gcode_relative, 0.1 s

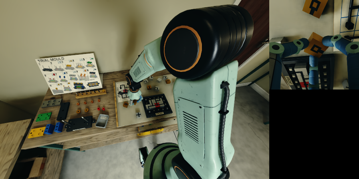R 379 139 73, 0 1 -100, 81 -59 -1, 31, tips 0 -19 145, 22 12 146, -22 12 146. Base. Camera 44 197 682, 58 -11 -80, -18 -98 0

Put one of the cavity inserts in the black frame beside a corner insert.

G91 G1 X-2.9 Y-15.2 Z4.0 A0.1 B0.4 C5.1 S15.5
M100 (middle) -0.1 1.1 0.1
